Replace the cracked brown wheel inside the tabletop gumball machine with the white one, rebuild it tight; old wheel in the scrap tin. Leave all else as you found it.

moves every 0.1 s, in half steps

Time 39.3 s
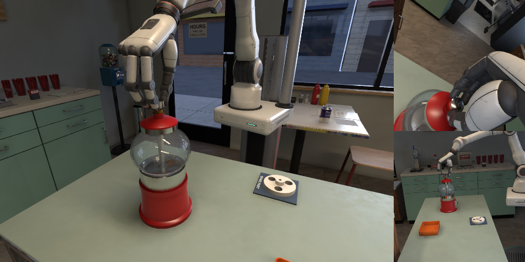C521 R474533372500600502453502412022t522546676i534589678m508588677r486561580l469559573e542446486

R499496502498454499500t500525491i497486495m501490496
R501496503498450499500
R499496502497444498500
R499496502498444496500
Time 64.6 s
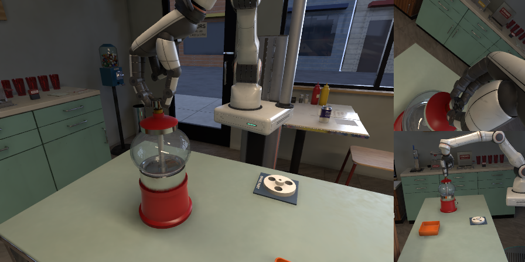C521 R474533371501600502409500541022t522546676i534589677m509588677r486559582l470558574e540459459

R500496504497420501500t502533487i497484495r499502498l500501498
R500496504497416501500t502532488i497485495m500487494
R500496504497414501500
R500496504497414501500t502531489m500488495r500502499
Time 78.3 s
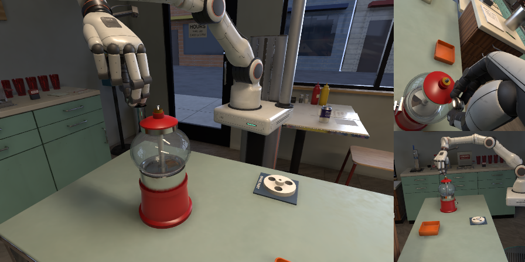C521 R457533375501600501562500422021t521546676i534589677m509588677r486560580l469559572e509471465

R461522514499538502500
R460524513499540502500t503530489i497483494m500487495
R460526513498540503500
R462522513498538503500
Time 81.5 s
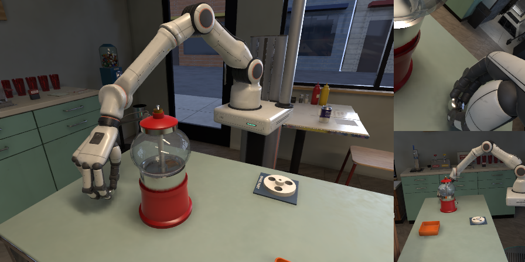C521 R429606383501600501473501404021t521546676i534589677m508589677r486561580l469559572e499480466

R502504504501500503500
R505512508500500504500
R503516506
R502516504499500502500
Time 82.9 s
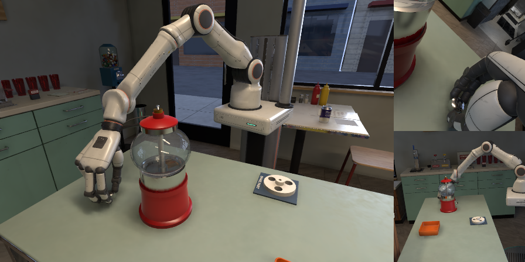C521 R429610384499600500473500404027t521544676i534592678m508592677r486560580l469559572e499480465

Rt500490501i500508500m500507500r500498506
Rt500489501i499509500m500505500r500498505l501497507
Rt500491501r500498509l501499504
R502496501t500492501i500500501m501500500l501498507
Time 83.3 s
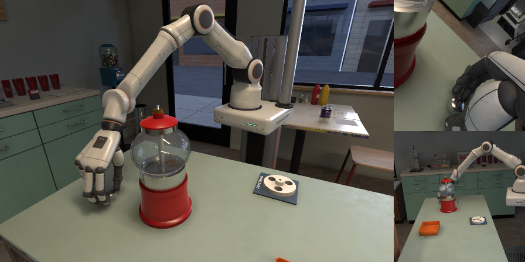C521 R429610384499600501473500404045t521534676i533601678m508598678r486557589l469557578e499480465

R502478501i500497501r500499506l501499506
R502456501t500499500i500497500l501498504
R500424500t500504500r500500502l500500502
R502404501t500505500l500500501
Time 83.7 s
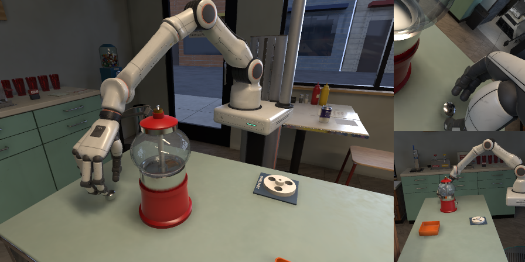C521 R429601384498600500473500404046t521531677i533598678m509598677r486557593l470555584e501476467

R501392503
R502390501
R502390501
R504388500
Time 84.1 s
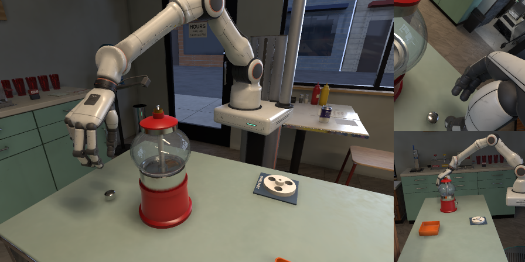C521 R429578384498600500473499404042t521535677i533598678m509598677r486557594l470555584e508466472

R515390497501498498500
R527394493501496498500
R543398490500492500500
R556404487500490500500
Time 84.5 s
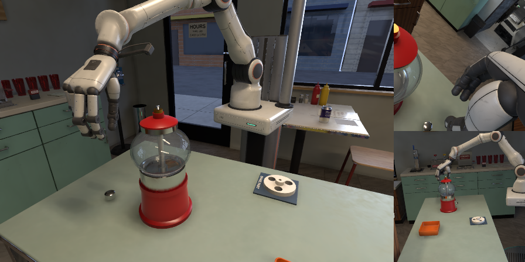C521 R434555382498600500476499403042t521535677i533598678m509598677r486557594l470555584e516459477

R571416482501488498500
R580430478499486497500
R588436477499486497500
R589438478499484497500
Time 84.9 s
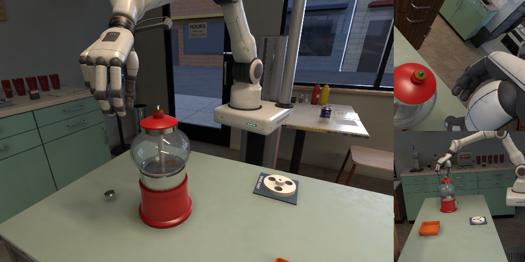C521 R453537377498600499487499401042t521535677i533598678m509598677r486557594l470555584e526452480

R590442477499484497500
R588446477499484497500
R577458480499486497500
R559478486500490496500
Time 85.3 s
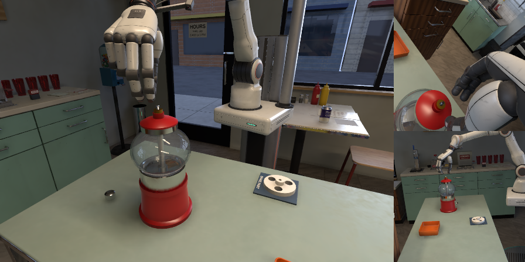C521 R470527372499600498497498400042t521535677i533598678m509598677r486557594l470555584e534448483

R535504492500494496500
R515522497
R507518500
hold
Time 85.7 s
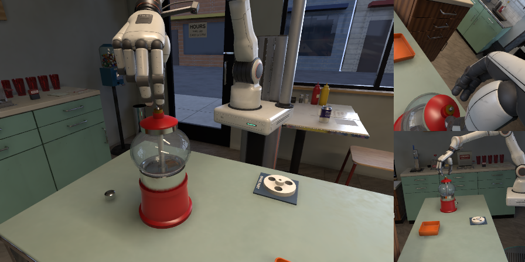C521 R474531371500600498499498400042t521535677i533598678m509598677r486557594l470555584e535448483

hold
R500498504
hold
hold
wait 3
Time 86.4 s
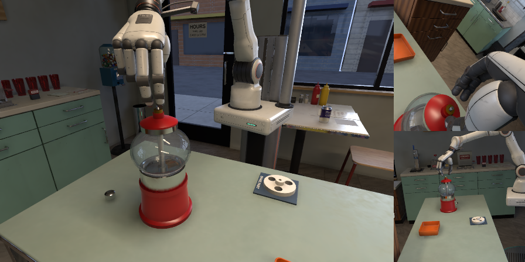C521 R474530371501600498499498400042t521535677i533598678m509598677r486557594l470555584e535448483

R500510504
R500522504
R501528503
R502526501
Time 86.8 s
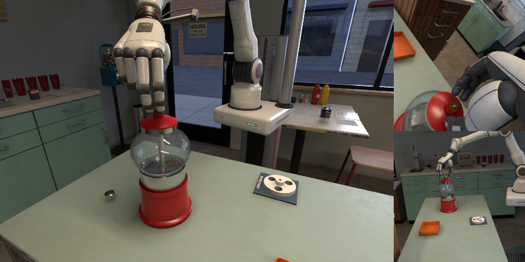C521 R474535372501600498499498400042t521535677i533598678m509598677r486557594l470555584e535448483

R501524503
R502518504t500503500i500498500m500498500
R501510503t500505500i500495500m500496500
R501504503t500505500m500496500
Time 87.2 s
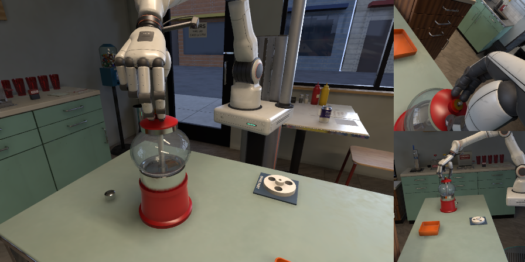C521 R474539372501600498499498400036t521538677i533595678m509595677r486557594l470555584e534449482

Rt500505500i500495500m500496500
Rt500505500i500495500m500496500
Rt500505500i500495500m500496500
Rt500504500i500495500m500496500
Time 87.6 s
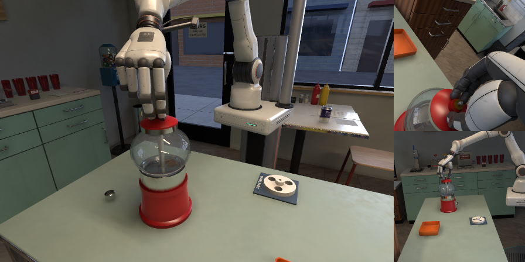C521 R474539372501600498499498400025t521544677i533589678m509590678r486557594l470555584e534449482

Rt500505500i500495500m500496500
Rt500505500i500500499m500496501
Rt500505498i500497499m500499499
Rt501516495i499491498m499494497r500501497l501501498
Rt502526491i498486496m499489495r500500496l501501496
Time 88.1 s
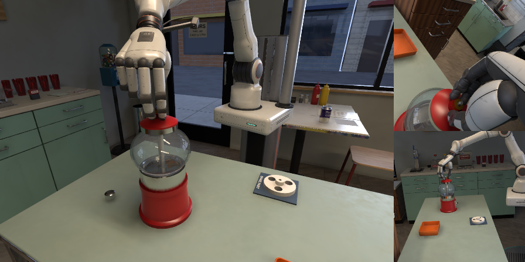C521 R474539372501600498499498400019t521547676i534586678m509588677r486558592l470556583e534449482

Rt502521494i498489497m499491497r500500496
Rt502521493i498489496m500491496r500500496l501501496
Rr500500496l501501497
Rt502522492i498489496m500490496r500500496l500501497
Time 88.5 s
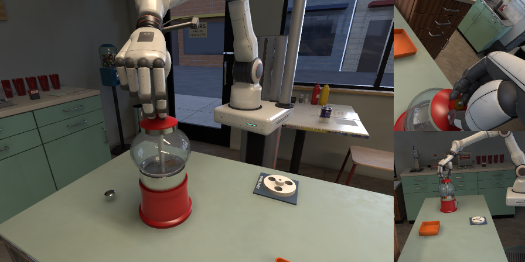C521 R474539372501600498499498400018t521547676i534586678m509587677r486557587l470557579e534449482

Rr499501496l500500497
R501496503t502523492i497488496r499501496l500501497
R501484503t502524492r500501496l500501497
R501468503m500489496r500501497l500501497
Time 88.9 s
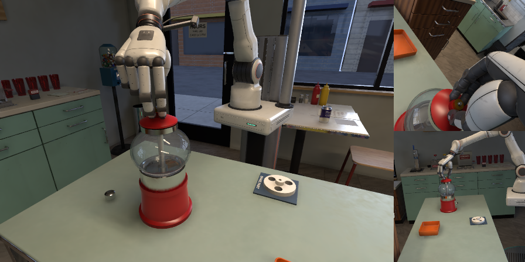C521 R474539372501600498499498400018t521548676i534586678m509587677r486558582l469558575e534449482

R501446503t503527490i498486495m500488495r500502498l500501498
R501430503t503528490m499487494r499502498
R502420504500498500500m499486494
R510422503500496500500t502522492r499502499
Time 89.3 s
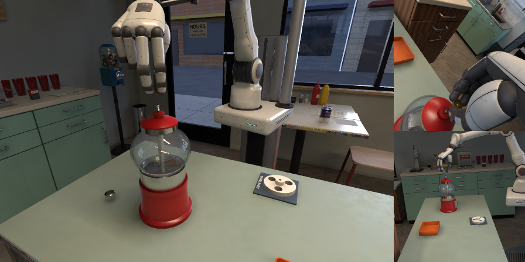C521 R474523372500600498500498400009t522554675i534582676m508585677r486560580l469559573e536448484

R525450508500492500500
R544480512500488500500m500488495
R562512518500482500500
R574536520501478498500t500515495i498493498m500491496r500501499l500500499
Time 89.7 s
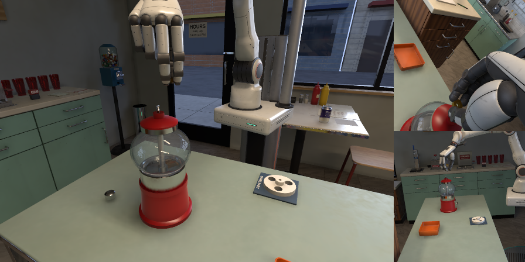C521 R485521374500600498511498401009t522553675i534582676m508585677r485561580l469559573e540446488

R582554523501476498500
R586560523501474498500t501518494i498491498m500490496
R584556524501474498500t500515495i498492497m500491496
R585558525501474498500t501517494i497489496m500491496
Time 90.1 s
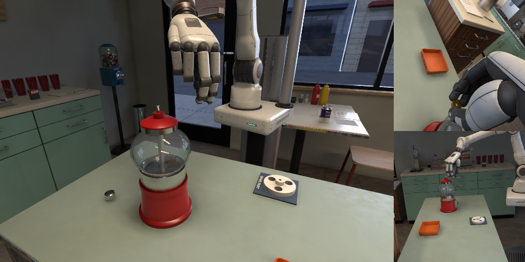C521 R501532379500600498527498404009t521553675i534583678m508584676r486562579l468559572e546444492

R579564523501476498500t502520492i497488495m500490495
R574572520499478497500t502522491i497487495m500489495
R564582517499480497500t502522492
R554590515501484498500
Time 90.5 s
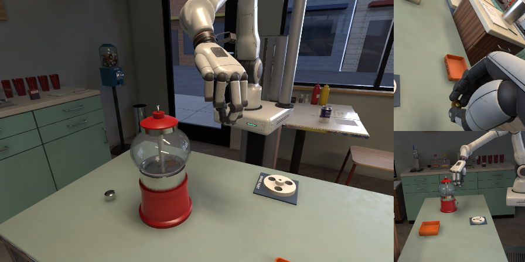C521 R519550383501600499545498411009t521553675i533583677m508584676r486562579l468559572e548443493

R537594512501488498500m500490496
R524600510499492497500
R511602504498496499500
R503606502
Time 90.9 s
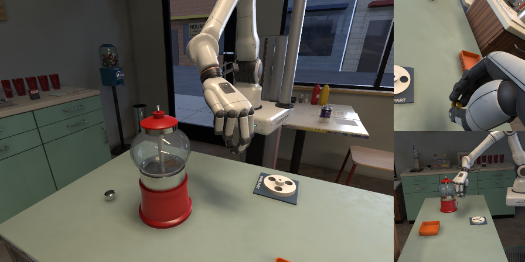C521 R524573385502600499550499413009t521553675i533583677m509584676r486562579l468559572e544446485

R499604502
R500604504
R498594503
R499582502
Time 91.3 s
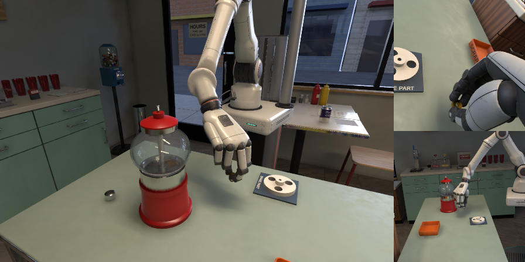C521 R524595385502600500549499413009t521553675i533583677m509584676r486562579l468559572e536452472

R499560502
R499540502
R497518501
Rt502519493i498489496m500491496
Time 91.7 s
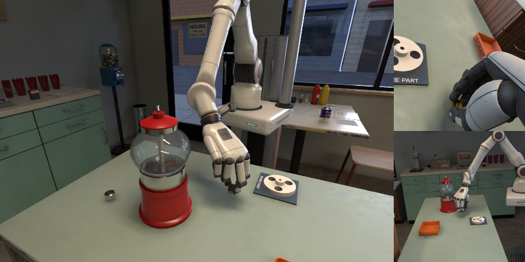C521 R524603385502600499549498413009t521553675i533583677m509584676r486562579l468559572e533456466

Rt502513496i498492497m500493497
hold
R501494503
R501482503
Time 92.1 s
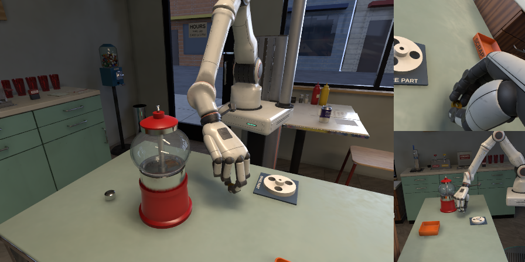C521 R524602385502600499549498413010t521552675i533583677m509584676r486562579l468559572e533456466

R501468503
R501446503
R501426503
R499406502t501516495i498491497
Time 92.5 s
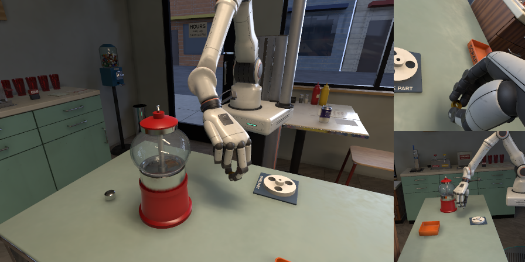C521 R524589385501600498549498413010t521552675i533583677m509584676r486562579l468559572e537452473

R499392502t502518493i498489496m500492497
R496386502t502521492i498488496m500491496
R490388501501502498500t502522492m500490496
R476392497501508498500i497487495
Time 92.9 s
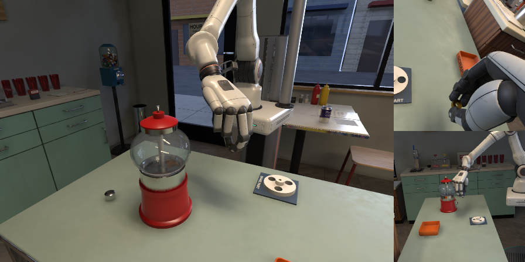C521 R522565385502600498548497412009t521553675i534583677m509584676r486562579l468559572e544445486

R462396494501512498500
R446408489501516498500
R430414484501520498500
R417428484502524497500
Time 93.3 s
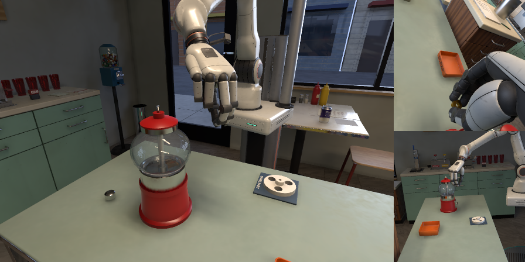C521 R509546381503600498536497407009t521553675i533583677m509584676r486562579l468559572e546444491

R409436481499528497500t502519493i498488496m500491496
R409444481498528499500t502520493m500490496
R409444481500528500500t502521492i498487495
R407446480500528500500i497487495
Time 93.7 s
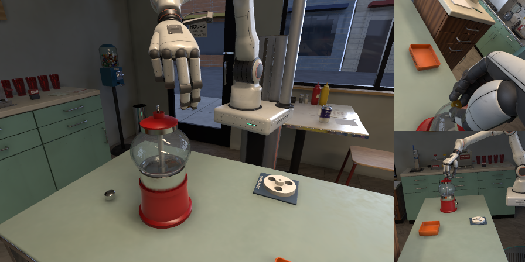C521 R492535377504600497518497402009t521553675i534582677m509584676r486562579l468559572e541445488

R413452482498526499500m499489495
R427466485497522501500
R445484491499516502500
R468506495499510502500
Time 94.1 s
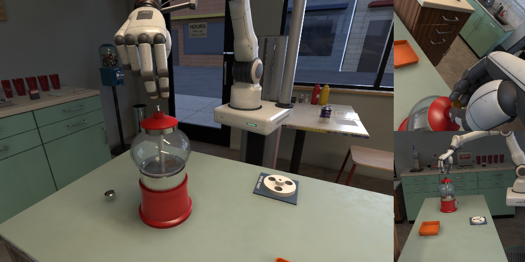C521 R476528373505600497501497400009t521553675i533582677m508584676r486562579l468559572e535448484

R485522498t503519493i498489495m500491496
R497518501499502502500t503520493i498488496m500490496
Rt502513496i498491497m500493497
Rm500494497
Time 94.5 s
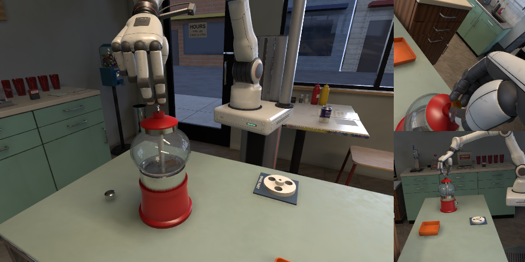C521 R474531372504600496499496400010t521552675i534583677m508584676r486562579l468559572e534448483

R501498503
R501500503
R500504500
R500510500502500501500
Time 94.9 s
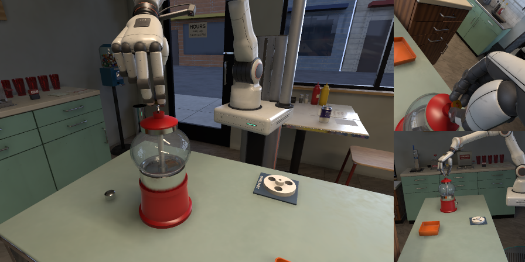C521 R474532372504600496499496400010t521552675i533583677m508584676r486562579l468559572e534448483

R502512501
R501512503
R501510503t501515495
R501510503t501514496m500494498
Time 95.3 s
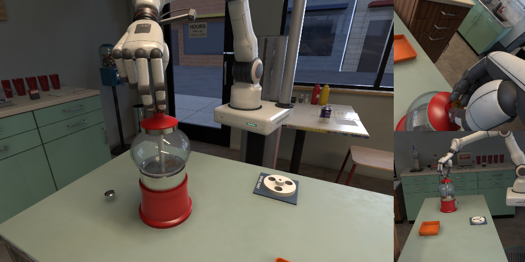C521 R474535372504600497499497400010t521552675i533582677m508584676r486562579l468559572e534449483

R501504503
hold
hold
R501504503
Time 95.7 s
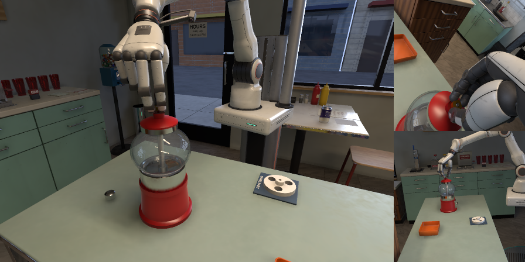C521 R474536372504600497499497400010t521552676i533582677m508584676r486562579l468559572e534449482

R501508503
hold
R501504503t502516495
Rt502518493i498489496m500493497
Rt502521492i497488495m500491496
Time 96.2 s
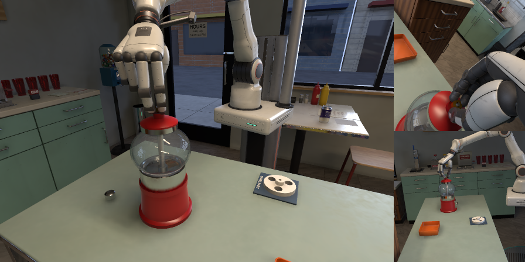C521 R474536372504600497499497400010t521552676i533582677m508584676r486562579l468559572e534449482

Rt502517494i498490496m500493497
Rt500506498i499497499m500498499
Rt500499500i500501500m500501500
Rt500499500i500502500m500502500
Rt500498500i500502500m500502500
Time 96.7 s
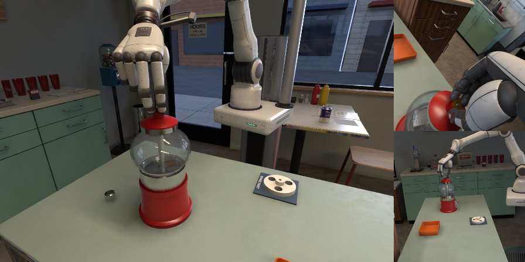C521 R474536372504600497499497400012t521551676i533584677m508584675r486562579l468559572e534449482

Rt500498500i500502500m500503501
Rt500493500i500506500m500508502r500499502l500499502
Rt500489501i500510501m501514503l502496504
Ri500508501m501517504r500497508l501499506
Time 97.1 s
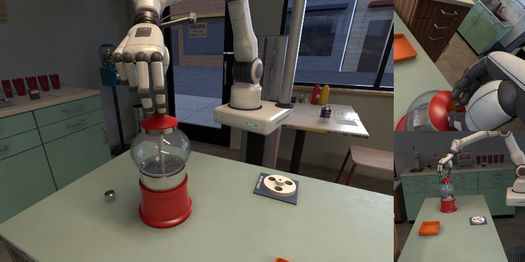C521 R474537372504600497499497400022t521545676i533589677m508587675r486561580l468559573e534449482

Rm501507502r500498505l502498505
Rm500498500r500498509l501499508
Rr500499507
Rr500498505l500500505
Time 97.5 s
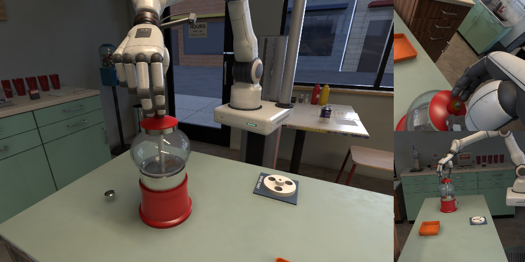C521 R474537372504600497499497400037t521538677i533595678m509596678r486558591l470555583e534449482

Rr500500502
Rt501500500r500500501
Rr500500501l501500500
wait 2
R502502501
R502506501501500503500
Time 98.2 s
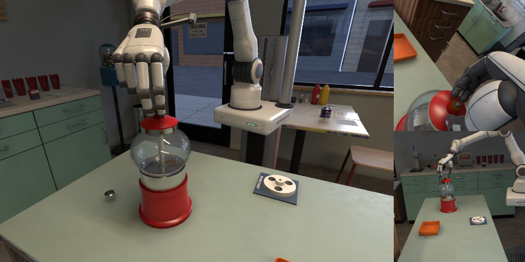C521 R474537372504600497499497400037t521538677i533595678m509596678r486557594l470556584e534449482

R503510499501500505500
R503508499501500505500t500503500i500497500m500497500
R502504501t500505500i500495500m500495500
Rt500505500i500495500m500495500
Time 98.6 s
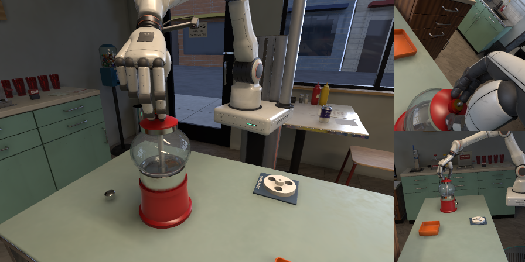C521 R474539371501600498499498400031t522540677i534592678m509593678r486557594l470556584e534449482

R502500504t500505500i500495500m500495500
Rt500504500i500495500m500495500
Rt500504500i500495500m500495500
Rt500501500i500499500m500495500
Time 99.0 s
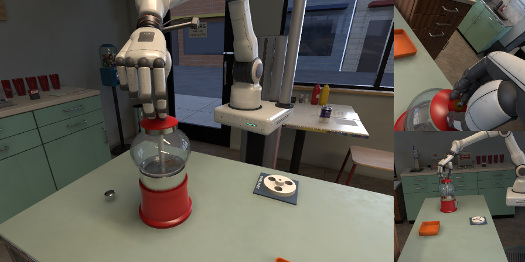C521 R474539371501600498499498400022t521544677i534587679m509588678r486557594l470556584e534449482

Rt500507498i499497499m500498499
Rt501518494i499492497m500493496r500501496l500501497
Rt503529490i498487495m499488494r500500496l501500496
Rt503529490i498486495m499487494r500500496l501501496
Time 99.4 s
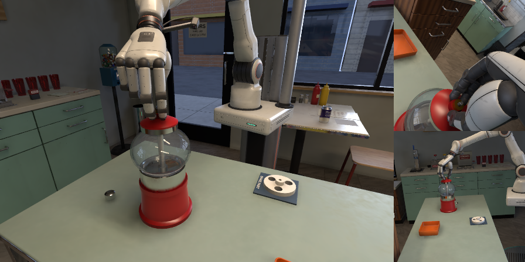C521 R474539372501600498499498400019t522546676i534585678m509587677r486557590l470556582e534449482

Ri497486495r500500496l501501496
Rr500500496
Rt503528490m500487495r500501496l500501497
Rr500501496l500501497
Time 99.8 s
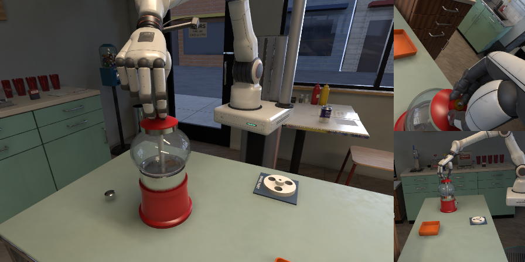C521 R474539372501600498499498400018t522547676i534585678m508586677r486557586l470557577e534449482

R501498503
R501490503r500501496l500501497
R501482503
R501468503
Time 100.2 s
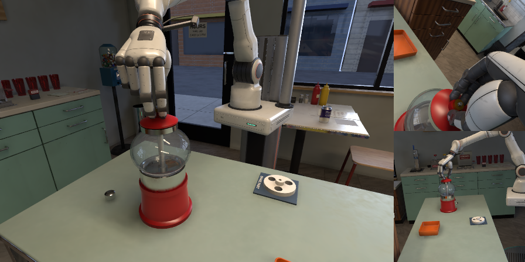C521 R474538372501600498499498400018t522547676i534585678m509586677r486559581l469559574e535449482

R501462503r499502498l500501498
R499462502
R499472502
R501482503
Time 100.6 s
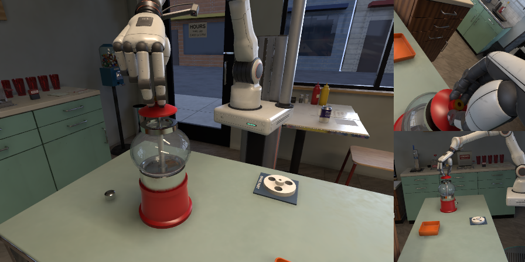C521 R474531372501600498499498400018t522547676i534585678m509586677r486560579l469560572e535448483

hold
hold
hold
R502484501
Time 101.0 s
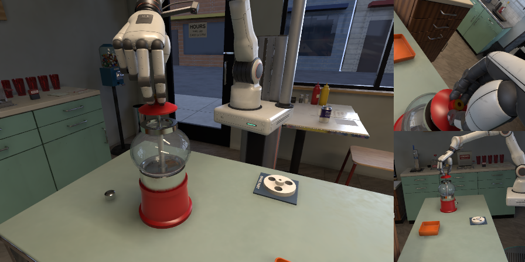C521 R474530372501600498499498400018t522547676i534585678m509586677r486560579l469560572e535448483

R502468501
R504448505
R510438506499496502500
R525450508500492500500
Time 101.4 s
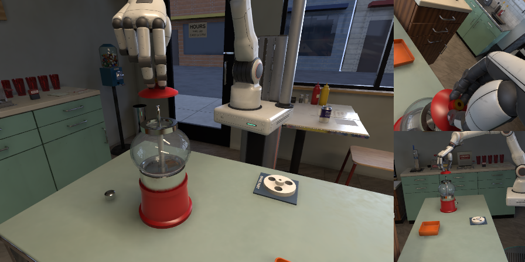C521 R475520372500600498501498400018t522547676i534585678m509586677r486560579l469560572e537447485

R541478513500488500500
R562512518500482500500
R576536521500478500500
R582550523500476500500
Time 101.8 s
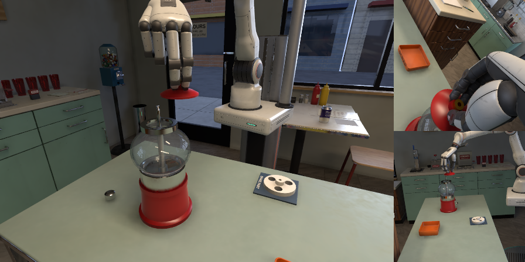C521 R489524375500600498515498401018t522547676i534585678m509586677r486560579l469560572e542445489

R585556525500474500500
R585558525500474500500
R584560524498474499500
R581564524498474499500
